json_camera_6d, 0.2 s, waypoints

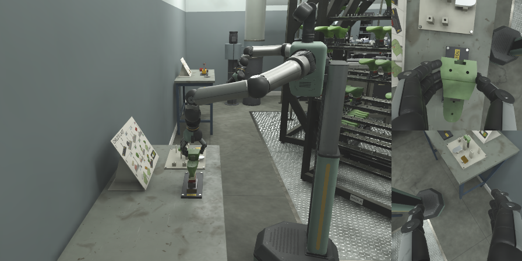R 271 -278 2206, -30 92 -26, -87 -15 46, 126, tips 0 -75 145, 23 74 147, 0 74 147, -23 74 147. L -13 105 1596, 1 78 63, 100 1 -2, 58, tips 0 42 145, 23 -37 146, 0 -34 146, -23 -32 146. Base. Camera 773, -1 -95 -32
{"right": {"position": [0.271, -0.278, 2.206], "rotation": [-0.386, -0.365, -0.847, -0.873, -0.151, 0.464], "gripper": 0.126, "thumb": [0.000, -0.075, 0.145], "index": [0.023, 0.074, 0.147], "middle": [0.000, 0.074, 0.147], "ring": [-0.023, 0.074, 0.147]}, "left": {"position": [-0.013, 0.105, 1.596], "rotation": [0.022, -0.628, 0.778, 1.000, 0.009, -0.021], "gripper": 0.058, "thumb": [0.000, 0.042, 0.145], "index": [0.023, -0.037, 0.146], "middle": [0.000, -0.034, 0.146], "ring": [-0.023, -0.032, 0.146]}, "base": [0.000, 0.000, 0.000]}

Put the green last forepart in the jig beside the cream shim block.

{"right": {"position": [0.271, -0.278, 2.206], "rotation": [-0.386, -0.365, -0.847, -0.873, -0.151, 0.463], "gripper": 0.126, "thumb": [0.000, -0.075, 0.145], "index": [0.023, 0.074, 0.147], "middle": [0.000, 0.074, 0.147], "ring": [-0.023, 0.074, 0.147]}, "left": {"position": [-0.013, 0.107, 1.596], "rotation": [0.021, -0.628, 0.778, 1.000, 0.009, -0.020], "gripper": 0.043, "thumb": [0.000, 0.013, 0.139], "index": [0.023, -0.020, 0.143], "middle": [0.000, -0.018, 0.143], "ring": [-0.023, -0.019, 0.144]}, "base": [0.000, -0.001, 0.000]}
